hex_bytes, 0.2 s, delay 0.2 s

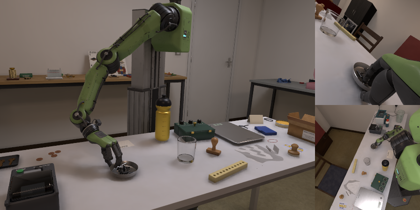R -151 437 823, 27 95 -17, 79 -32 -52, 19, tips 15 31 124, 23 64 125, 6 65 125, -10 40 66. Base. Camera 1196, 1 24 97, 100 -4 0

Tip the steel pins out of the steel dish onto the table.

800800800800800800E368058148018007F38008007F380D800800800800800800
